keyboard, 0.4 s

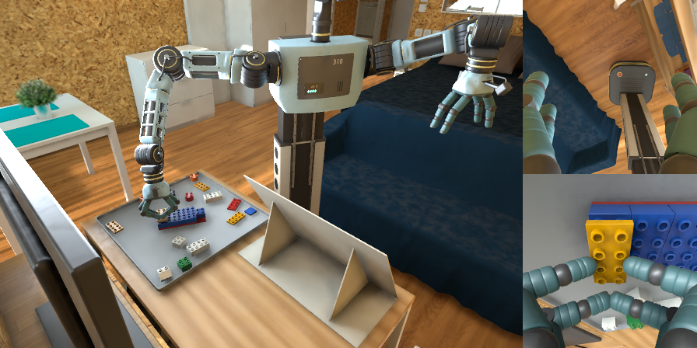R -344 693 857, 7 96 -26, 96 0 27, 20, tips 19 -18 109, 19 18 109, -19 6 108, -19 -6 108. L 513 341 797, 0 100 0, -97 0 -23, 112, tips 19 66 131, 19 -66 131, -19 -66 131, -19 66 131. Base. Camera 733, -1 52 85, 100 2 0

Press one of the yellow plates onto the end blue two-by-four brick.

R> d1 f1 x15
